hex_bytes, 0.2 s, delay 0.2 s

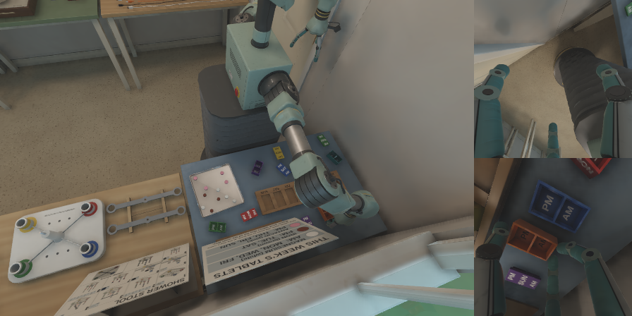R 485 934 207, 0 100 0, 36 0 -93, 60, tips 0 -84 147, 13 8 146, -13 8 147. L 403 664 979, 0 100 0, 30 0 -95, 142, tips 0 82 147, 71 -41 147, -71 -41 147. Base. Camera 959, 7 88 47, 100 -7 0

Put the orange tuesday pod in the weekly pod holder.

800800800800800800B88800892804800800800800800800800800800800800800000800800800800800800800800800800800800
